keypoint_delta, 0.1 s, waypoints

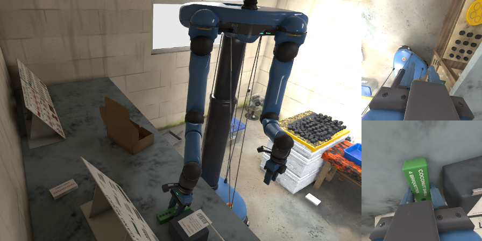R 37 879 671, -27 95 -16, 49 0 -87, 41. L 489 803 822, 0 100 0, -82 1 -57, 36. Base. Camera 1739, 4 52 85, 100 -8 0

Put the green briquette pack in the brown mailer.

R500500500519501468482501533 L500500500 B500500500
